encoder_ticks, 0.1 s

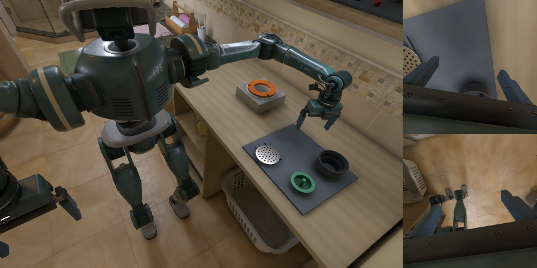R joints -20 129 33 108 -53 86 -146, 393 -307 1153, 0 0 -100, 0 -100 0, 110. L joints 93 84 -94 81 -89 89 -33, 399 571 974, 0 -1 -100, 51 86 -1, 110. Torso joints 412. Base. Camera 665 -142 1569, -57 38 -73, 54 84 2
1816,3516,2426,3271,1441,3022,391,110,3102,3006,980,2970,1033,3059,1667,110,412,0,0,2048

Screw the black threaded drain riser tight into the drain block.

1816,3516,2426,3271,1441,3023,391,110,3087,2905,987,2868,1037,3050,1770,109,412,0,0,2048
